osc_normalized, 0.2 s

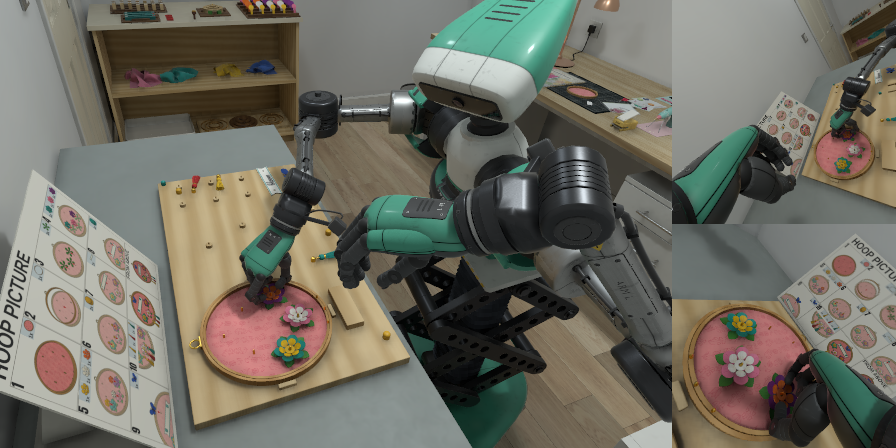R 535 113 851, 0 0 -100, 80 60 1, 16, tips 17 25 107, 17 67 109, 7 45 62, -10 43 56, -22 42 51. L 440 382 1157, 20 -16 -97, -77 59 -26, 12, tips 15 -33 125, 21 -60 125, 4 -60 126, -12 -61 122, -28 -63 109. Base. Camera 583 724 1504, -21 -76 -61, -97 22 6

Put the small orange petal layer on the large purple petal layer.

[0.001, 0.000, 0.011, 0.000, 0.000, 0.000, 0.56, -0.005, -0.023, 0.000, -0.003, 0.025, 0.001, 0.000, -0.003, 0.010, -0.001, -0.003, 0.006, 0.000, 0.000, 0.000, 0.000, 0.000, 0.000, 0.000, 0.000, 0.000, 0.75, 0.000, 0.000, 0.000, 0.000, 0.000, 0.000, 0.000, 0.000, 0.000, 0.000, 0.000, 0.000, 0.000, 0.000, 0.000, 0.000, 0.000, 0.000]
